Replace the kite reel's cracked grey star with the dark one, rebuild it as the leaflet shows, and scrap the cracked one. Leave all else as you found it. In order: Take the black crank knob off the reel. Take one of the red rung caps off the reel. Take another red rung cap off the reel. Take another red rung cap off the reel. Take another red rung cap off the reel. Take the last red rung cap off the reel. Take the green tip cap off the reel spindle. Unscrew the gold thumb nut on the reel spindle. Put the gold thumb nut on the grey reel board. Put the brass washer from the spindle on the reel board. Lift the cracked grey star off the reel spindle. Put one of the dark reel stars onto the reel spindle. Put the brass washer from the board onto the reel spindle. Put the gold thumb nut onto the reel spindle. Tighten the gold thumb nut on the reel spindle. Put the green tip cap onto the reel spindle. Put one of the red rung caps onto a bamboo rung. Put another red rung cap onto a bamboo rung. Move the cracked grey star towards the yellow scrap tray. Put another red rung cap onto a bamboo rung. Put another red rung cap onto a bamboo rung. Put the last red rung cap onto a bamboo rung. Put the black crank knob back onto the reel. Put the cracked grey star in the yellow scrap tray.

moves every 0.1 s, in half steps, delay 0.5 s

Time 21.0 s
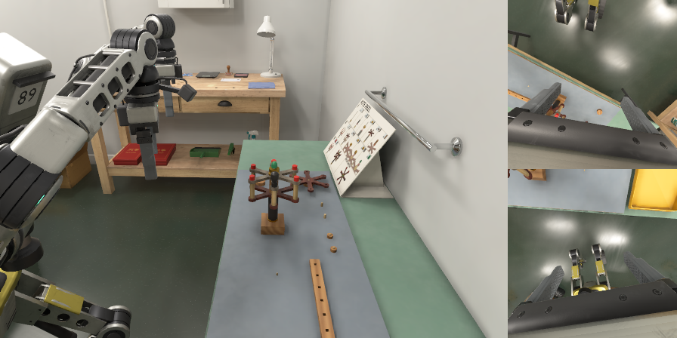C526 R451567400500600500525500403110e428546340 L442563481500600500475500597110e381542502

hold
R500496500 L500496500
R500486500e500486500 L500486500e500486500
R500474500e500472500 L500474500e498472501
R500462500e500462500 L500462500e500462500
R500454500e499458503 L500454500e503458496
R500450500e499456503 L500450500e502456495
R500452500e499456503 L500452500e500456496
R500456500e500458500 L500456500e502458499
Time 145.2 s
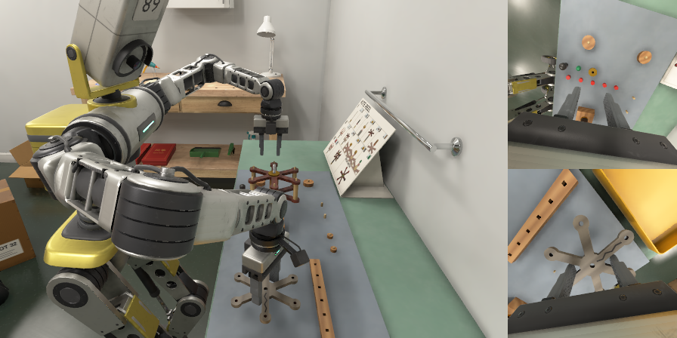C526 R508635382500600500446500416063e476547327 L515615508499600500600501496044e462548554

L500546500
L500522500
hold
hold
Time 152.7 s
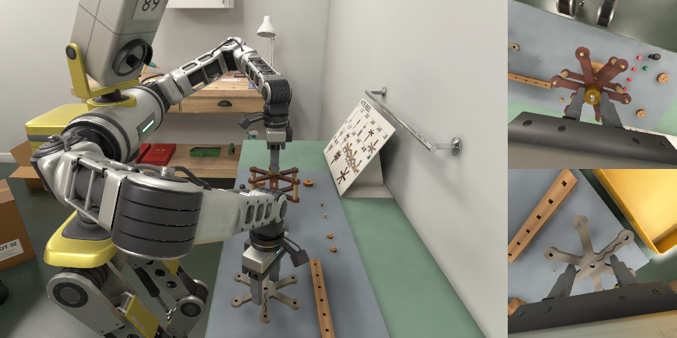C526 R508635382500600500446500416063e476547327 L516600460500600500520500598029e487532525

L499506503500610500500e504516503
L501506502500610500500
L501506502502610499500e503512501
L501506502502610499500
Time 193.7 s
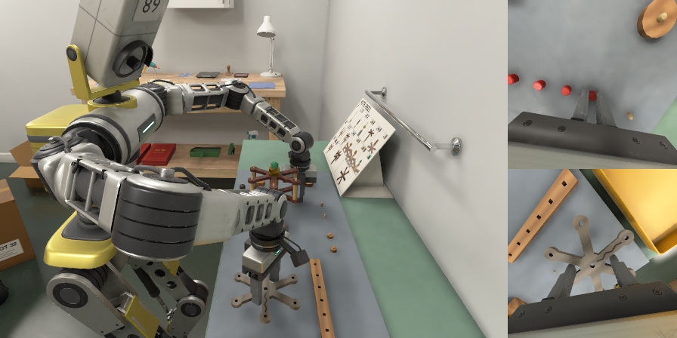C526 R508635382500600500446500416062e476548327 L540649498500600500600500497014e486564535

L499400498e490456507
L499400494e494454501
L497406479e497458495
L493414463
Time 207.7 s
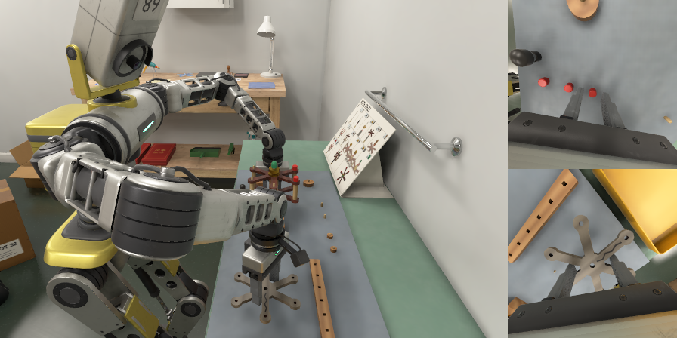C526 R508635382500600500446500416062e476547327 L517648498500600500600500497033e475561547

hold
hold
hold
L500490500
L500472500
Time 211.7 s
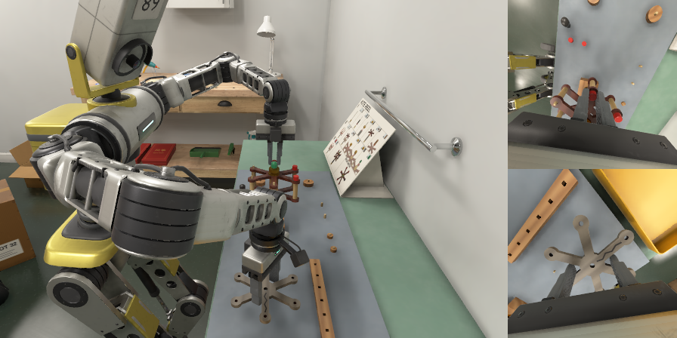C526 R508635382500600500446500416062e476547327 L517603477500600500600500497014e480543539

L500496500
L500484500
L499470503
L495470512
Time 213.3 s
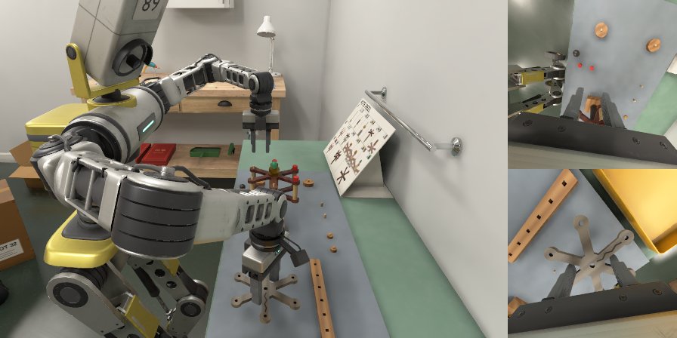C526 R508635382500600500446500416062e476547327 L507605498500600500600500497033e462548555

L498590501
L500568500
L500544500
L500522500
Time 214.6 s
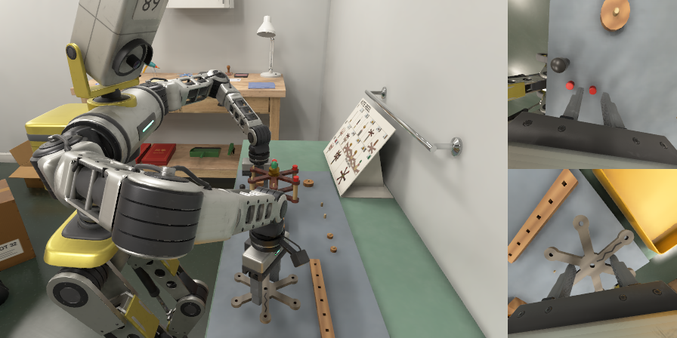C526 R508635382500600500446500416062e476547327 L506644499500600500600500497033e467559552

hold
L500500500500500500467
hold
hold
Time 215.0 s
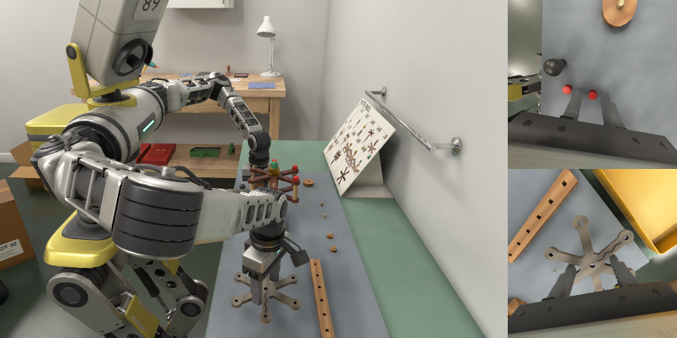C526 R508635382500600500446500416062e476547327 L506649499500600500600500497033e469561551

hold
L499496498
L499482498
L500462500
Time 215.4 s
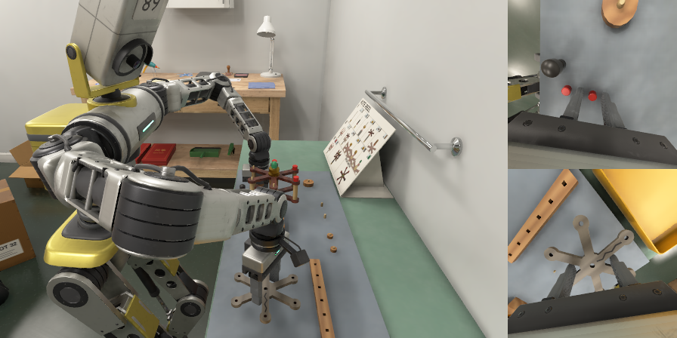C526 R508635382500600500446500416062e476547327 L506649499500600500600500497014e469561551

L501436502
Re501500502 L500416500e481466512
L500402500
L500398500
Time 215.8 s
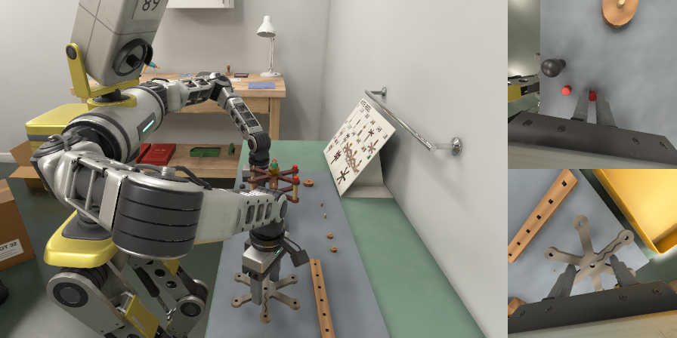C526 R508635382500600500446500416062e476547327 L506649499500600500600500497014e468561551

L500398496
L499398489
L497406475
L493416459e522458480
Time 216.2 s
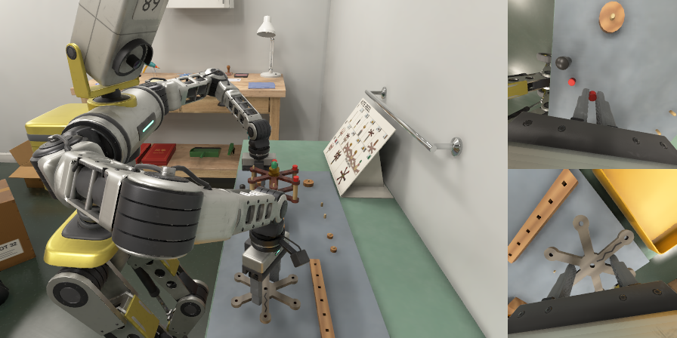C526 R508635382500600500446500416062e476547327 L506634499500600500600500497014e464555554

L490434438
L487452419
L485474411
L486488413
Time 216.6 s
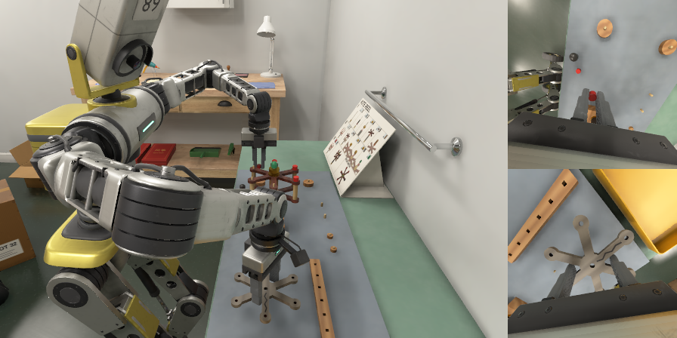C526 R508635382500600500446500416062e476547327 L506611497501600500600499497014e463549554

L489496432
L493500454
L498502479
L499500494
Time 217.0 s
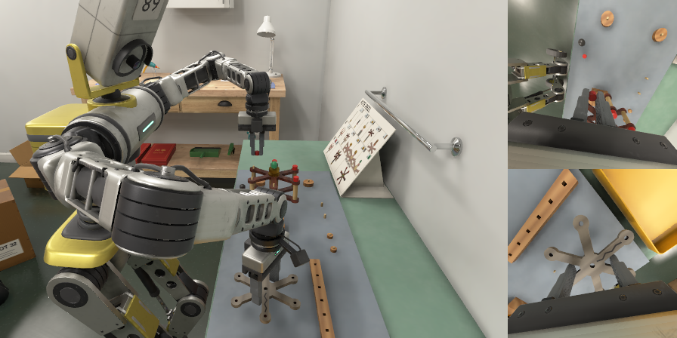C526 R508635382500600500446500416062e476547327 L504598483500600501600500497014e473540545

hold
hold
L503510501
L503522501
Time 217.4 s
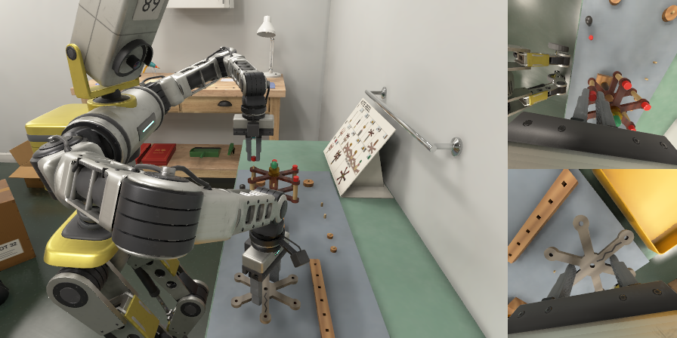C526 R508635382500600500446500416062e476547327 L502597470500600500600500497014e480538538

L500524500e502502499
L500522500
L500518500
L500518500
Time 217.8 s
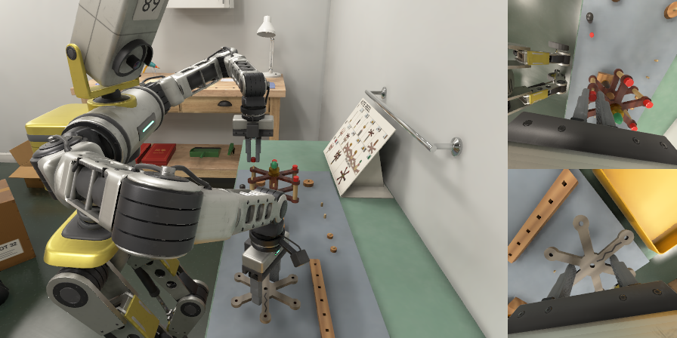C526 R508635382500600500446500416062e476547327 L502598470500600500600500497014e480539538

L500512500
hold
hold
L503500501
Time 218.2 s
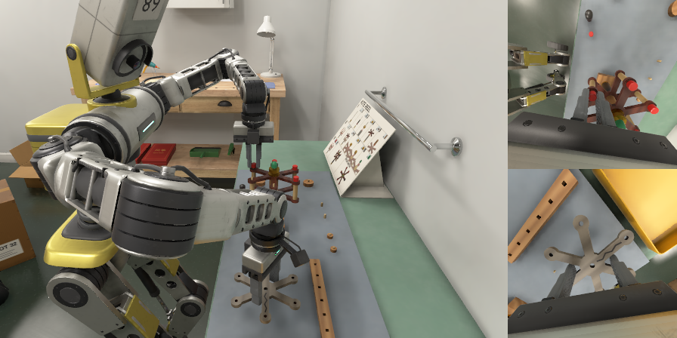C526 R508635382500600500446500416062e476547327 L502603470500600500600500497014e480540538

L503496501
L502496499
L500496500500500500519
hold
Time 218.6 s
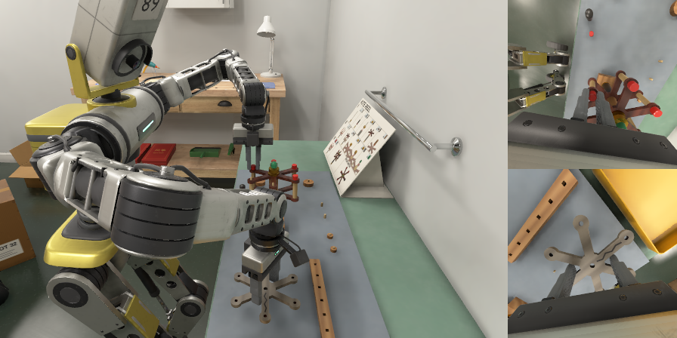C526 R508635382500600500446500416062e476547327 L502603470500600500600500497014e480540538

L500500500
hold
L500498500
L500484500
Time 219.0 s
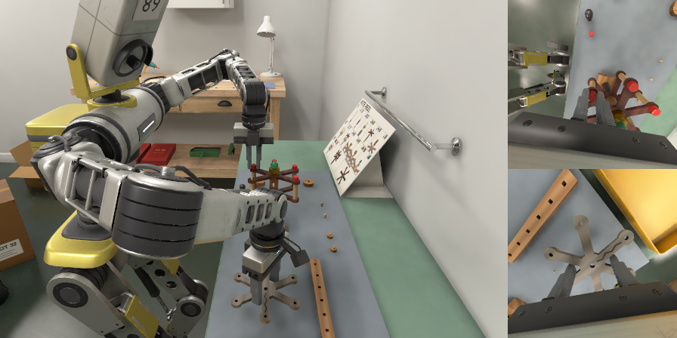C526 R508635382500600500446500416062e476547327 L502603470500600500600500497031e480540538

L499468503
L496468515
L493478530
L486490558
L482498580
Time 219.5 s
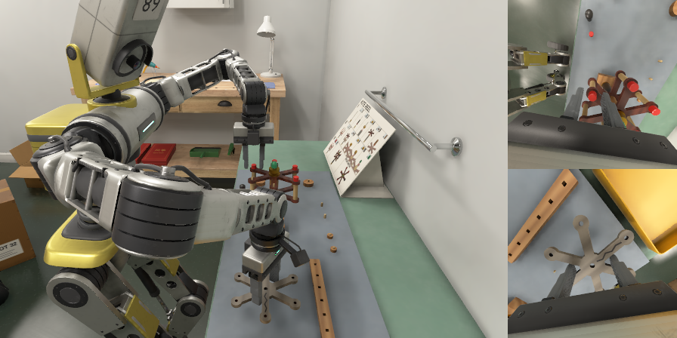C526 R508635382500600500446500416062e476547327 L502601470500600500600500497033e480539538

L478508591
L480518590e419530558
L483538575
L488558553
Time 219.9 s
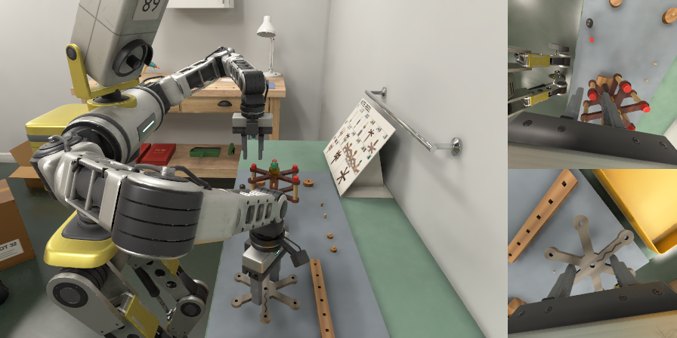C526 R508635382500600500446500416062e476547327 L500596477500600500600500497033e474539544

L493582530
L496598515
L498606505
L499606503
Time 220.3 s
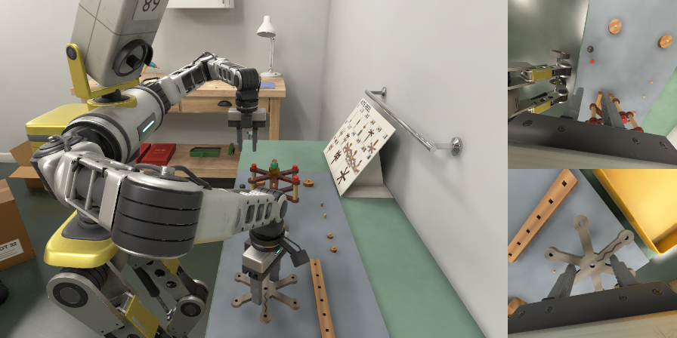C526 R508635382500600500446500416062e476547327 L496601495500600500600500497033e458547556

L500602500e522520491
L500594500e524518490
L500570500e521514492
L500546500e510514493
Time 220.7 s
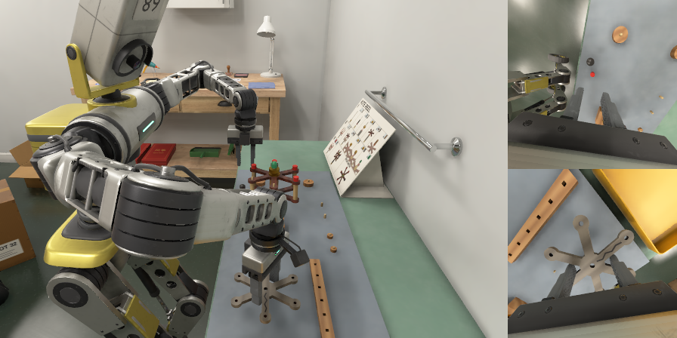C526 R508635382500600500446500416062e476547327 L495621499500600500600500497033e455554558

L500522500e505508497
hold
L500500500
hold
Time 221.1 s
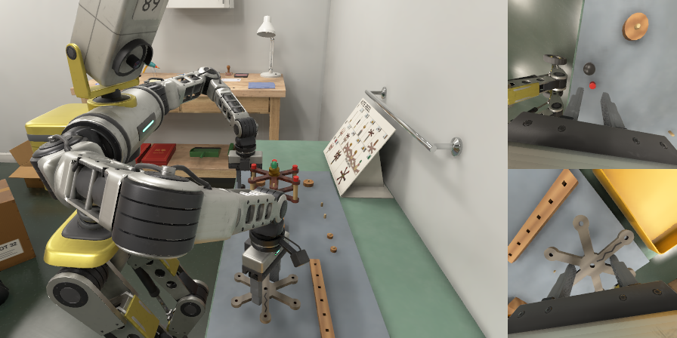C526 R508635382500600500446500416062e476547327 L495641500500600500600501497033e460558556

L500502500
L502514499
L502526499
L500528500
L500520500
L499510498
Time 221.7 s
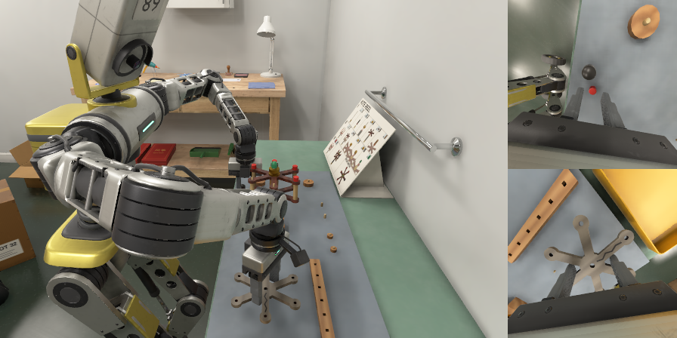C526 R508635382500600500446500416062e476547327 L495644500500600500600500497033e461559556

L500504500
hold
L500500500500500500467
hold
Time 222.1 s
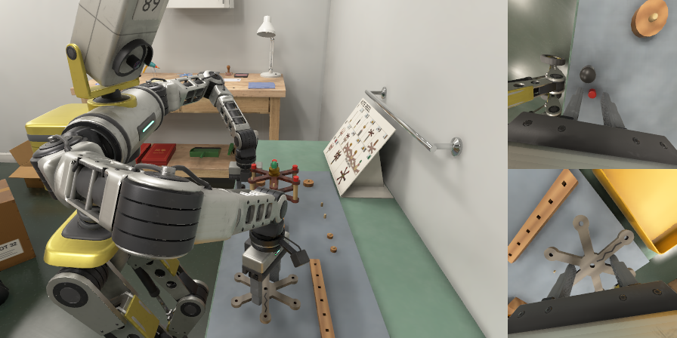C526 R508635382500600500446500416062e476547327 L495648499500600500600500497033e463561555

hold
hold
L500496500
L500484500
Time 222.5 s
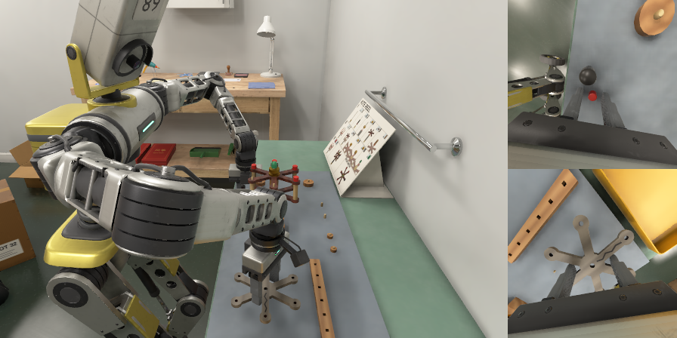C526 R508635382500600500446500416062e476547327 L495649499500600500600500497033e463561555

L500466500
L500440500
L500420500
L500408500
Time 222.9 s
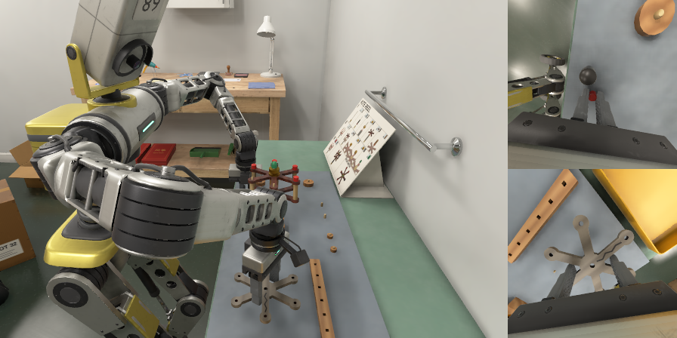C526 R508635382500600500446500416062e476547327 L495649499500600500600500497014e463561555

L500402500
L501400497e485470505
L501402493e494466501
L502406481
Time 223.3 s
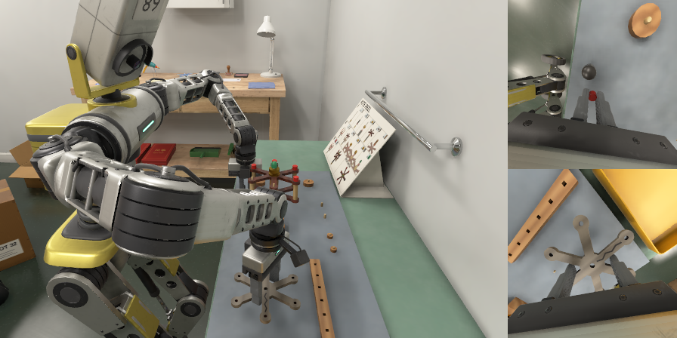C526 R508635382500600500446500416062e476547327 L495642499500600500600500497014e460559556

L504412467
L508428447
L508446429
L510466415
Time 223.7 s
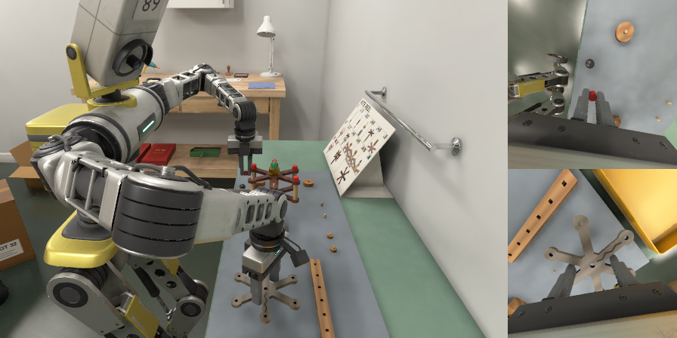C526 R508635382500600500446500416062e476547327 L495618499500600500600500497014e455552558

L511482405e578462433
L513494400e577464424
L511500401e570474421
L510502406e560478422
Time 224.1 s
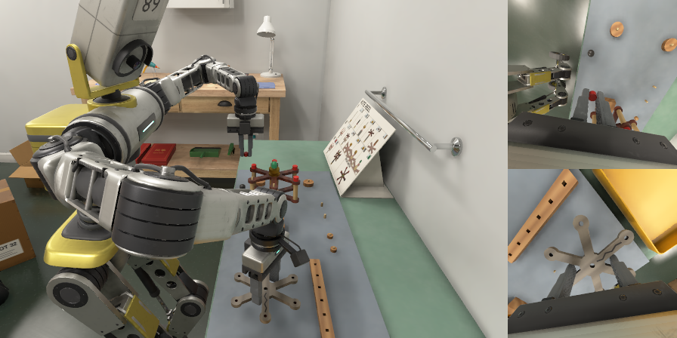C526 R508635382500600500446500416062e476547327 L496601490500600500600500497014e464544552

L510500415
L508500436
L506500457
L504500480
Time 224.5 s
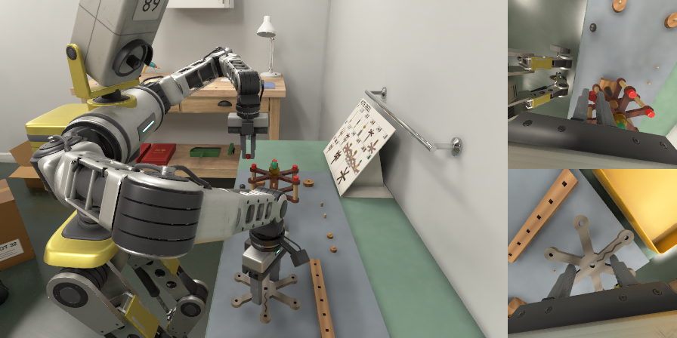C526 R508635382500600500446500416062e476547327 L499597470500600501600500497014e481537536

hold
hold
hold
hold
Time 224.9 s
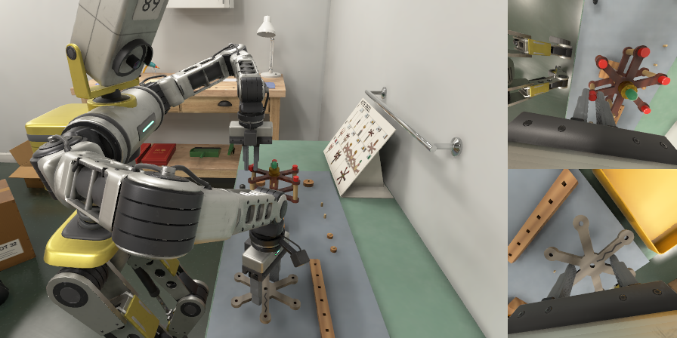C526 R508635382500600500446500416062e476547327 L500597453500600501600500497014e489534523

L500510500
L500522500
L500524500
L500520500
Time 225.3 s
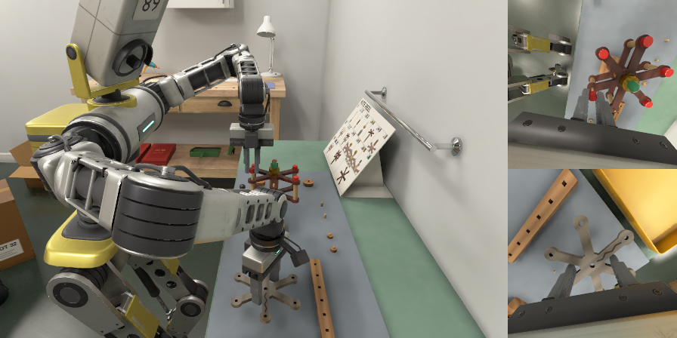C526 R508635382500600500446500416062e476547327 L501597452500600500600500497014e489534523

L500520500
L500518500
L500512500
L501508502
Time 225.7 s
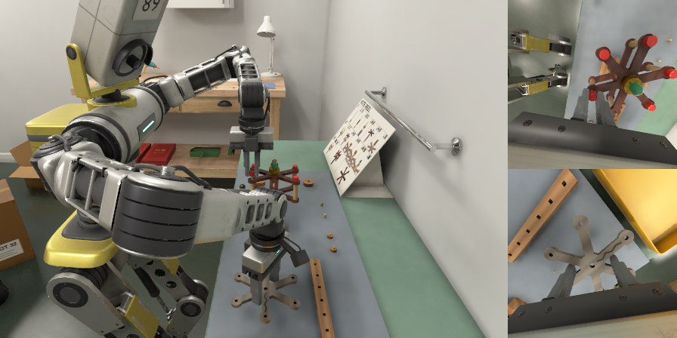C526 R508635382500600500446500416062e476547327 L501601452500600500600500497014e490536523

hold
hold
L501502502
L501496502
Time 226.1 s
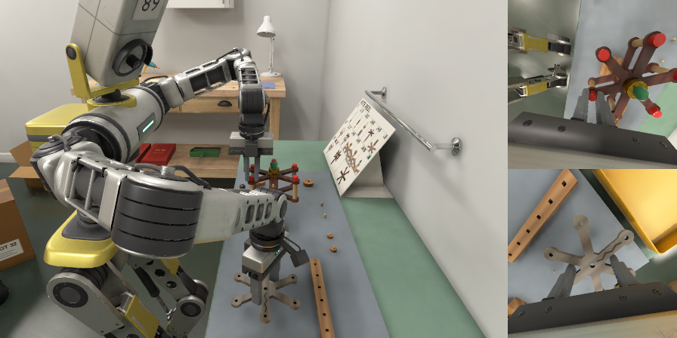C526 R508635382500600500446500416062e476547327 L500604452500600500600500497014e491537522

L501496502
L501498502500500500519
hold
hold
hold
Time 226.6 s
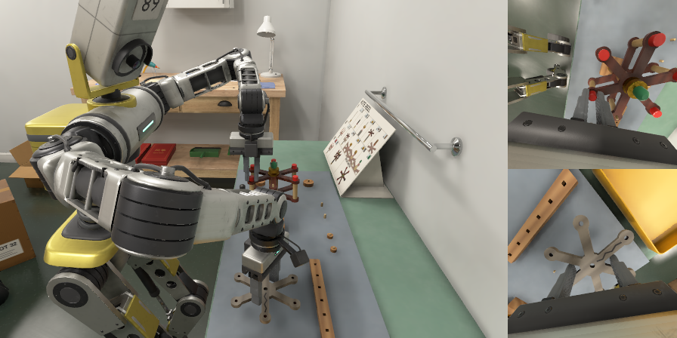C526 R508635382500600500446500416062e476547327 L501603452500600500600500497014e490537522

L500496500
L500484500
L501470502
L498470510
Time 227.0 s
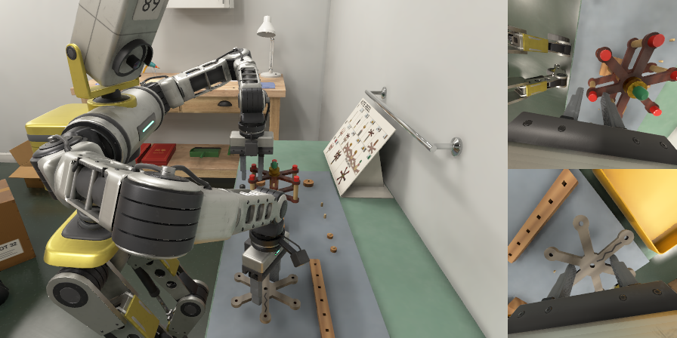C526 R508635382500600500446500416062e476547327 L501603452500600500600500497033e490537523

L496476524
L493488548e470494544
L487496569500500500507
L484500586
L485500597
